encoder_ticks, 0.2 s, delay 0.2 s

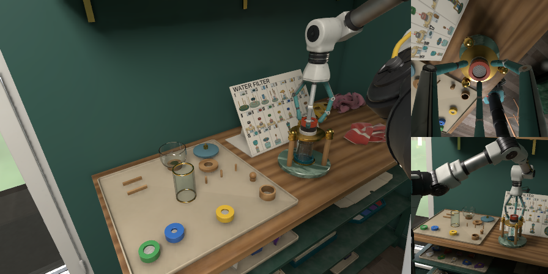R joints 41 134 -85 92 -53 59 -12, 107 -726 184, 0 0 -100, -79 62 0, 64, tips 0 -39 199, 33 19 199, -33 19 199. Torso joints 389. Base. Camera 197 157 575, 28 -84 -47, -95 -29 -6
2509,3567,1086,3097,1440,2714,1911,64,0,-39,199,33,19,199,-33,19,199,389,0,0,2048

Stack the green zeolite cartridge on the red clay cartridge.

2474,3614,1169,3154,1451,2748,1964,66,0,-40,200,33,19,199,-34,19,199,389,0,0,2048
